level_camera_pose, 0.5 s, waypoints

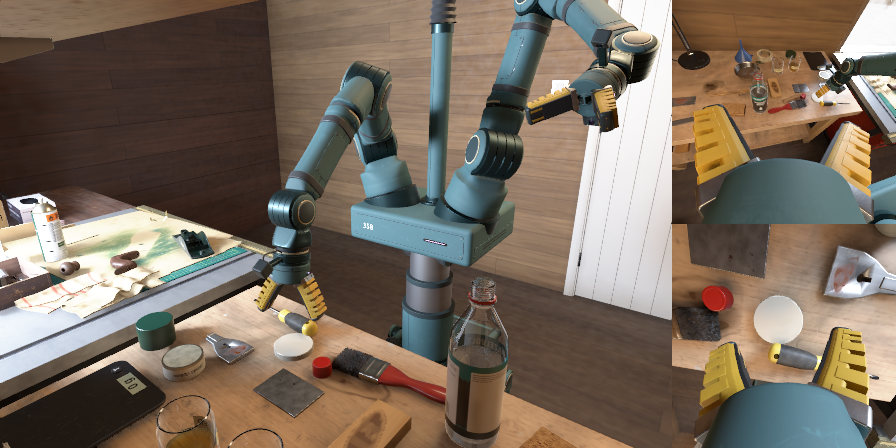R -103 431 728, -7 98 -17, -93 -1 35, 78. L 361 90 714, -76 46 -46, -52 -1 85, 87. Camera 504, -1 33 94, 100 4 0
R474608432493598483407499535078 L590522428424546454448499585087

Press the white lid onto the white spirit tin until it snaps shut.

R476609430494598484407500535075 L590522429424546454448499585087
